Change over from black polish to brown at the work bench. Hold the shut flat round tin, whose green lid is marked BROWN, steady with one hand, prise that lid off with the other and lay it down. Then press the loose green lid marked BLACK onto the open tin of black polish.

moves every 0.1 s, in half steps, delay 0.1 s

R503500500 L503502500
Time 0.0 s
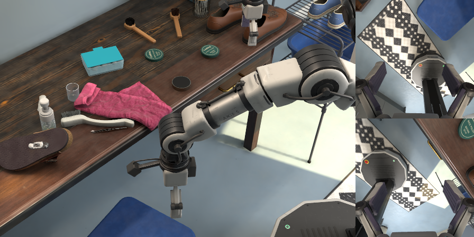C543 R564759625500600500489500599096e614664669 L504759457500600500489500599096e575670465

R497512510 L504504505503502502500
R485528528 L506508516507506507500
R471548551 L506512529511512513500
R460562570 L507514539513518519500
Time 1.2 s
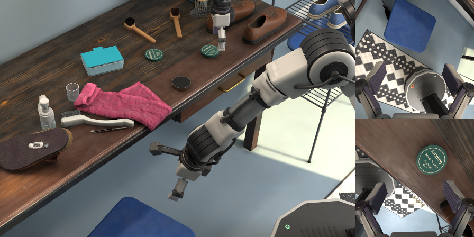C543 R542793661501600499489501599096e599687676 L507768480471590532525475594096e579664468

R479532537 L505510521509510511500
R488514516
L504500501
R501498498
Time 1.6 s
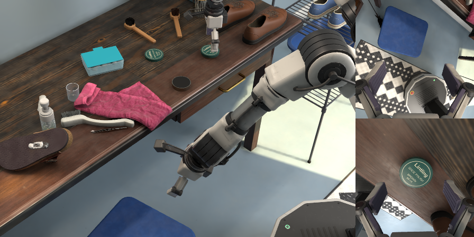C543 R539797666501600499489501599096e595689674 L507769483468587537530473591096e579664468

hold
hold
hold
R504500498 L504502498
R505500496
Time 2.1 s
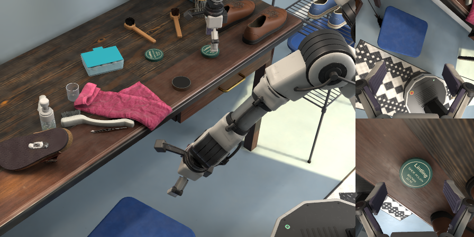C543 R538797666500600500489500599096e595689674 L507769483468587537530472591096e579664468

L504502498
L504502498
R504500498
hold
R503504500
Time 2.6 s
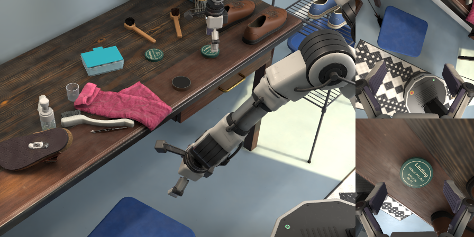C543 R539797666500600500489500599096e595689674 L508769483468587537530472591096e579664468

R499524502
R497542505
R498544503
R500534500
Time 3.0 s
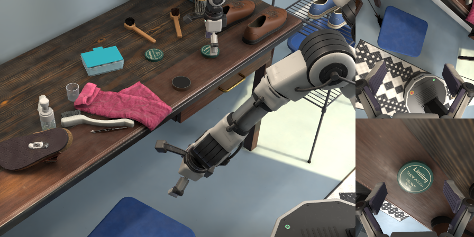C543 R538802666500600500489500599096e592690672 L508769482468587537530472591096e579664468

R501518498
hold
hold
R504498498502500501460
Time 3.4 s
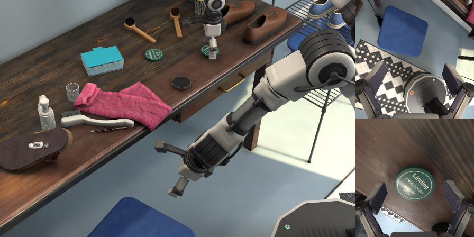C543 R538806667500600500489500599096e588691670 L508769483468587537530472591096e579664468

R504500498502500501460
R503500500500500500460
R503500500500500500460 L503502500
R501500498500500500490
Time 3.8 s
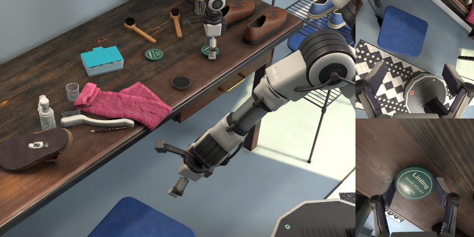C543 R538806667500600500489500599070e588691670 L508769482468587537530472591096e579664468

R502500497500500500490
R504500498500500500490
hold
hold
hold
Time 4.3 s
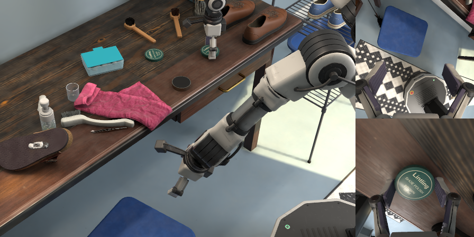C543 R538806666500600500489500599070e589691670 L508769483468587537530472591096e579664468

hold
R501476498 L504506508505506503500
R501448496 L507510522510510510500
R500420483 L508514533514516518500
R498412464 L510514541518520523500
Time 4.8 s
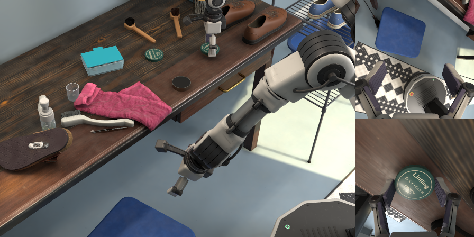C543 R538801666500600500489500599070e592690672 L508770485467585541534471589096e578665468

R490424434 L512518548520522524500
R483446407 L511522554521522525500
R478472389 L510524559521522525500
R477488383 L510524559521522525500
